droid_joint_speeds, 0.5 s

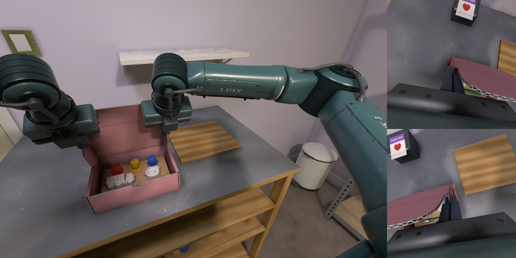R joints 106 33 -90 106 -106 86 75, 523 -103 166, 53 -1 -85, -2 -100 -1, 2. L joints 136 24 -126 105 -85 59 78, 525 104 173, 53 2 -85, 5 -100 1, 2. Torso joints 283. Base. Head -21 31. Camera 113 -32 415, 80 -31 -51, -36 -93 0

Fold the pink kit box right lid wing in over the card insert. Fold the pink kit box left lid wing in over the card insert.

[-0.17, 0.12, -0.36, 0.82, -1.28, 0.08, 0.84, 1.00, -0.16, -0.02, -0.14, 0.82, -1.65, 0.38, 1.50, 1.00, 0.000, 0.000, 0.000, 0.000, 0.00, 0.00]
